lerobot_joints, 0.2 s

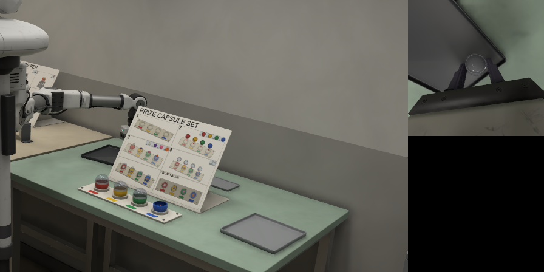R joints -33 86 91 60 93 88 87, 897 33 879, 0 1 -100, 92 -40 -1, 46. Torso joints 665. Base. Camera -867 -1486 1610, 80 53 -26, 57 -81 10
{"j1.pos": -32.6, "j2.pos": 86.3, "j3.pos": 91.1, "j4.pos": 59.7, "j5.pos": 93.0, "j6.pos": 87.5, "j7.pos": 86.5, "grip.pos": 41, "t1.pos": 664.7, "forward.pos": 0.0, "left.pos": 0.0, "turn_left.pos": 0.0}

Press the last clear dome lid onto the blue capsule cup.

{"j1.pos": -32.6, "j2.pos": 86.3, "j3.pos": 91.1, "j4.pos": 59.7, "j5.pos": 93.0, "j6.pos": 87.5, "j7.pos": 86.5, "grip.pos": 35, "t1.pos": 664.7, "forward.pos": 0.1, "left.pos": 0.0, "turn_left.pos": 0.0}
